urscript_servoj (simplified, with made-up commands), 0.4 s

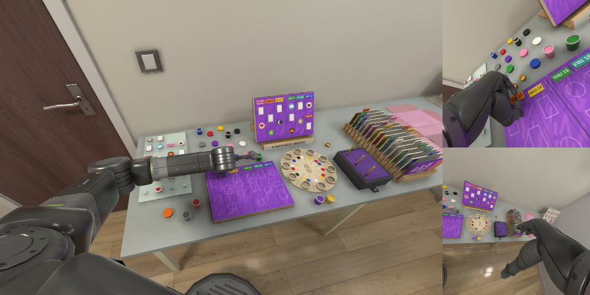R joints 6 132 31 99 123 -78 28, 365 -320 583, 0 0 -100, 100 0 0, 96, tips 15 -12 123, 21 106 124, 4 106 125, -13 107 122, -28 104 102. L joints 49 34 -70 99 20 -90 91, 490 182 35, -2 -1 -100, -85 -53 2, 5, tips 18 -32 106, 18 -60 108, 6 -44 68, -10 -41 60, -22 -40 55. Torso joints 331. Base. Head 20 46. Camera 75 26 643, 64 24 -73, 35 -94 -1
right: servoj([0.1056, 2.3027, 0.5469, 1.7328, 2.1546, -1.3541, 0.4902])
right: rq_move(0)
right: set_thumb([0.015, -0.012, 0.123])
right: set_index([0.021, 0.106, 0.124])
right: set_middle([0.004, 0.106, 0.125])
right: set_ring([-0.013, 0.107, 0.122])
right: set_little([-0.028, 0.104, 0.102])
left: servoj([0.8489, 0.6000, -1.2214, 1.7355, 0.3453, -1.5761, 1.5934])
left: rq_move(241)
left: set_thumb([0.018, -0.032, 0.106])
left: set_index([0.018, -0.060, 0.108])
left: set_middle([0.006, -0.044, 0.068])
left: set_ring([-0.010, -0.041, 0.060])
left: set_little([-0.022, -0.040, 0.055])
set_torso([0.331])
set_base([0.000, 0.000, 0.0000])
set_head([0.3544, 0.7952])

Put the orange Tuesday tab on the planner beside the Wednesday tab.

left: servoj([0.8321, 0.5822, -1.2293, 1.7035, 0.3252, -1.5511, 1.6007])
left: rq_move(249)
left: set_index([0.018, -0.057, 0.107])
left: set_ring([-0.011, -0.041, 0.060])
left: set_little([-0.021, -0.040, 0.056])
set_base([0.000, 0.000, -0.0002])
